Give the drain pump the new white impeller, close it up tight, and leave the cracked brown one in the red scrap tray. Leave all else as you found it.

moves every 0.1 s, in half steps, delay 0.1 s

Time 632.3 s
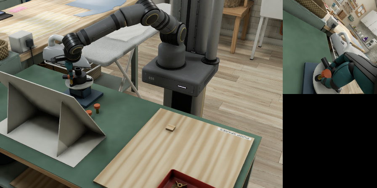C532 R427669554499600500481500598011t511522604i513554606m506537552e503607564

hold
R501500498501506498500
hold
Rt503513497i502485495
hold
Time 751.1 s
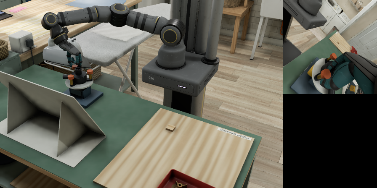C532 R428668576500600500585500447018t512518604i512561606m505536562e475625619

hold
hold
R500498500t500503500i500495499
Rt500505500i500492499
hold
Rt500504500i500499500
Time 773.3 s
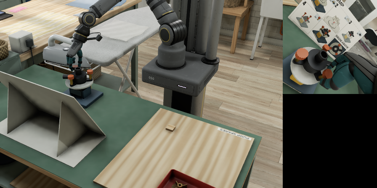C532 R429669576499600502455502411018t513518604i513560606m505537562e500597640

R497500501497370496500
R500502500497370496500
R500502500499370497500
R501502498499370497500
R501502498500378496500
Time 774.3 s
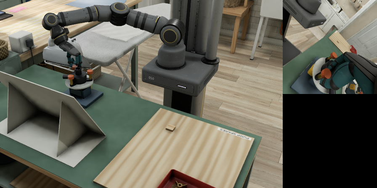C532 R428669576500600499585500447017t513518604i513560606m505537562e476624619

hold
hold
Rt500504500i500494500
Rt500505500i500493500
Ri500493500
Rt500504500i500498499
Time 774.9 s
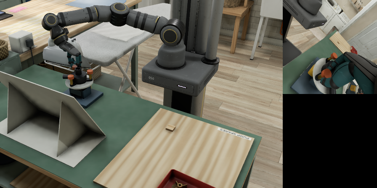C532 R429669576500600500585500447012t513522605i513556606m505537562e476624620

R500500500500502500500t500504499i501493498
R500500500500506500500t501511497i502486496m500500498
R501500498500524500500t501518494i503479493e505498527
R498498499502546501500t502519494i503478492m500500497
R498498499502578501500t502520494m500500497
R498498499500606500500e549464601
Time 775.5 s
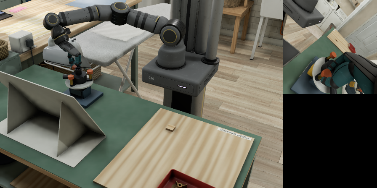C532 R429669576500600500575500434010t513523604i512554605m505537560e478622626

R497498501500624500500m500500497
R499498502498630499500
R499500502498630499500
R499500502497632501500t501519493m500500498
R499500502499632502500
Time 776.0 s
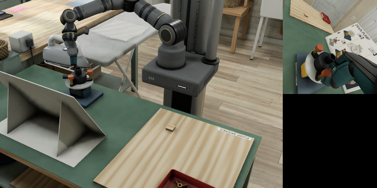C532 R428669576500600501496501400010t513523604i512554605m505537556e494608643

R500500500500632500500
R500502500500628500500m500500498
R501504503502626501500
R501502503501614503500e567414339
R498498504501600503500t503519494m500501499
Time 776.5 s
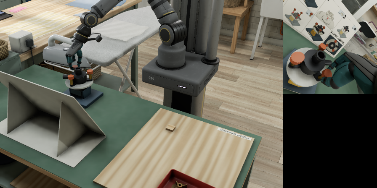C532 R429669575502600501417502444009t512524604i512555605m505537553e510582620

R498498504499590502500
R501498503500594500500
R499496502501604503500
R499496502503614504500
R499498502503622504500
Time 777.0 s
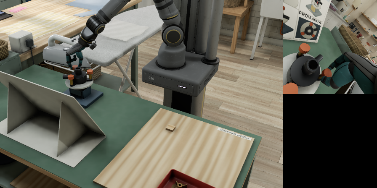C532 R428669576502600499401502512010t513524604i512555606m505538553e514580602

R499498502504624502500
R499498502502618501500e440536458
R502498501502608501500
R502498501502598501500
R502498501503592499500
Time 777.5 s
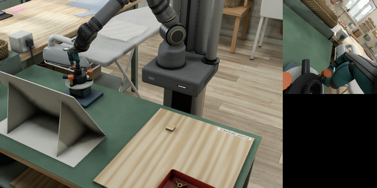C532 R428669576500600499444500583010t513523604i513554605m505538553e503587593

R502498501501586498500
R502498501500582500500
R503498499500578500500
R503498499500572500500
R503498499501566498500
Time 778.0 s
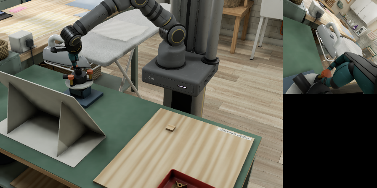C532 R428669576500600500504500600010t510523604i513554605m505538553e493597587

R503498499500558500500
R504498497500552500500e470540499
R504498497500540500500t508520493
hold
R504498497500510500500
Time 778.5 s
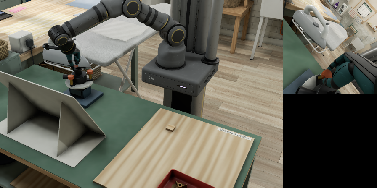C532 R428669576500600500539500592010t508523604i513554605m505538553e488604586

Rt510520493
hold
hold
R504496497t506511498i501490497
R504492497t499500500i499500500
